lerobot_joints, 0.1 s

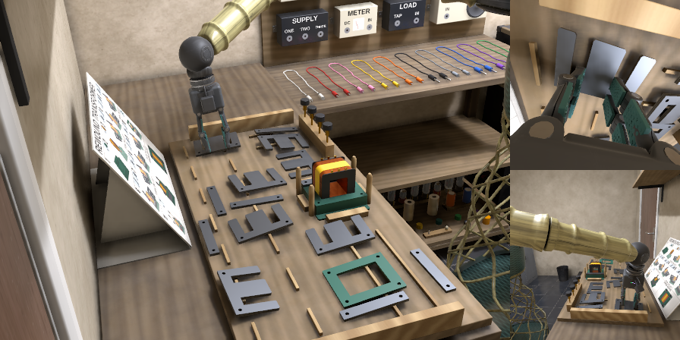R joints 104 57 57 82 114 70 127, 807 -466 50, -4 20 -98, -94 33 11, 39. Torso joints 620. Camera 1353 738 728, -41 -76 -51, -86 50 -5
{"j1.pos": 104.4, "j2.pos": 56.6, "j3.pos": 57.2, "j4.pos": 81.5, "j5.pos": 113.6, "j6.pos": 69.7, "j7.pos": 126.8, "grip.pos": 35, "t1.pos": 620.0}

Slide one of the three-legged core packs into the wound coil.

{"j1.pos": 104.4, "j2.pos": 56.6, "j3.pos": 57.2, "j4.pos": 81.5, "j5.pos": 113.7, "j6.pos": 69.7, "j7.pos": 126.8, "grip.pos": 26, "t1.pos": 620.0}
